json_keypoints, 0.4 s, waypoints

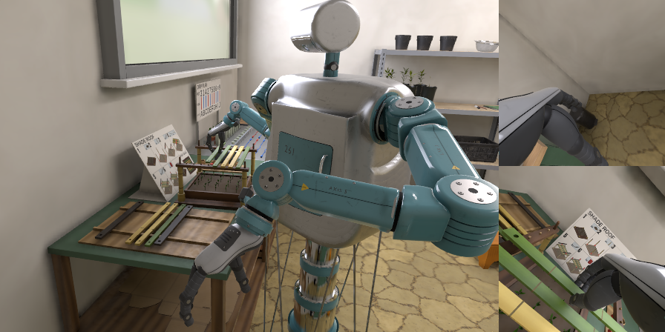R -35 -692 1014, -2 0 -100, 71 -70 -1, 13, tips 15 33 126, 23 61 126, 4 61 126. L 515 211 1052, 0 0 -100, -100 0 0, 96, tips 15 12 123, 21 -106 124, 4 -106 125. Base. Camera 770 628 1456, -57 -76 -32, -80 60 3
{"right": {"points": [-33.1, -691.9, 1134.3, -46.9, -680.8, 1014.5, -23.4, -703.9, 1014.2], "thumb": [15.2, 32.8, 125.9], "index": [23.0, 60.6, 126.0], "middle": [4.1, 60.9, 126.0]}, "left": {"points": [514.6, 211.1, 1171.9, 456.6, 211.0, 1052.0, 572.6, 211.0, 1051.9], "thumb": [15.2, 12.0, 123.1], "index": [21.2, -105.7, 124.2], "middle": [4.1, -106.2, 125.3]}, "base": [0.0, 0.0, 0.000]}

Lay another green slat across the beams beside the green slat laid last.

{"right": {"points": [-32.0, -692.4, 1122.5, -41.8, -685.9, 1002.7, -27.5, -699.9, 1002.4], "thumb": [16.0, 48.3, 121.4], "index": [21.9, 52.2, 123.3], "middle": [4.4, 54.1, 123.1]}, "left": {"points": [514.8, 211.3, 1171.9, 456.8, 211.2, 1051.9, 572.8, 211.3, 1051.9]}}
